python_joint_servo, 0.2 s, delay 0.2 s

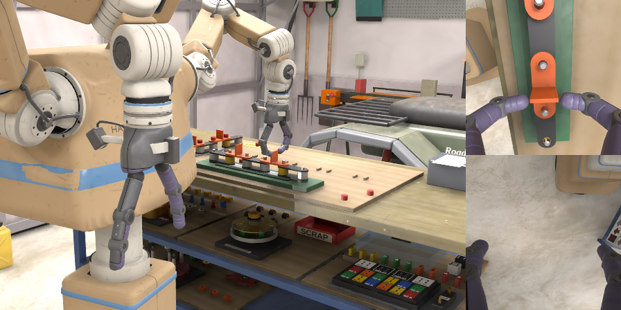R joints -14 142 26 124 -58 39 65, 309 -354 188, 0 0 -100, 0 100 0, 126, tips 0 -74 146, 0 74 147. L joints 29 125 -41 132 -65 17 10, 156 524 85, -4 1 -100, 27 96 0, 33, tips 0 26 131, 0 -23 131. Torso joints 468. Base. Camera 692 -953 469, -40 89 -24, 91 41 1
right.servo_j([-0.247, 2.471, 0.448, 2.160, -1.014, 0.686, 1.134])
right.gripper.move(0.126)
right.move_thumb(0.000, -0.074, 0.146)
right.move_index(0.000, 0.074, 0.147)
left.servo_j([0.511, 2.188, -0.713, 2.308, -1.137, 0.305, 0.167])
left.gripper.move(0.033)
left.move_thumb(0.000, 0.026, 0.131)
left.move_index(0.000, -0.023, 0.131)
torso.move(0.468)
base.move(0.000, 0.000, 0.000)

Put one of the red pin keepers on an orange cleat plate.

right.servo_j([-0.249, 2.473, 0.448, 2.158, -1.013, 0.687, 1.134])
left.servo_j([0.372, 2.166, -0.461, 2.267, -1.198, 0.390, 0.213])
left.gripper.move(0.029)
left.move_thumb(0.000, 0.023, 0.131)
